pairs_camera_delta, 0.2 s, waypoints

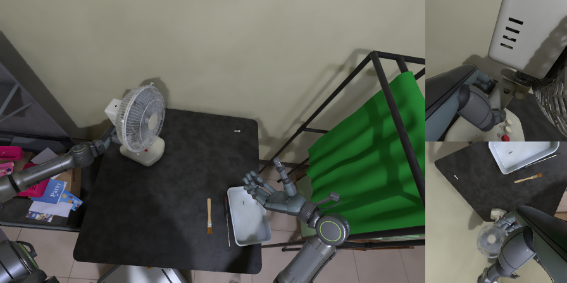R 164 91 727, -55 -82 14, -41 41 81, 114, tips 18 -13 146, 25 125 148, 5 125 149, -15 125 144, -33 123 123. L -370 -32 1074, 78 9 62, 22 89 -40, 35, tips 19 -29 147, 28 -80 150, 8 -84 149, -12 -51 67, -26 -50 61. Camera 1097, 12 -45 -88

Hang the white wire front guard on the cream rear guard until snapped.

R: position x=+0 y=+0 z=+0 thumb thumb_x=+0 thumb_y=+0 thumb_z=+0 index index_x=+0 index_y=+0 index_z=+0 middle middle_x=+0 middle_y=+0 middle_z=+0 ring ring_x=+0 ring_y=+0 ring_z=+0 little little_x=+0 little_y=+1 little_z=+0 | L: position x=-1 y=+0 z=+0 rotation rx=-0.2 ry=+0.1 rz=-0.1 grip=-12 thumb thumb_x=+0 thumb_y=+1 thumb_z=+0 index index_x=+0 index_y=-1 index_z=+0 middle middle_x=+0 middle_y=-1 middle_z=+1 ring ring_x=+1 ring_y=+0 ring_z=-1 little little_x=+0 little_y=+0 little_z=+0
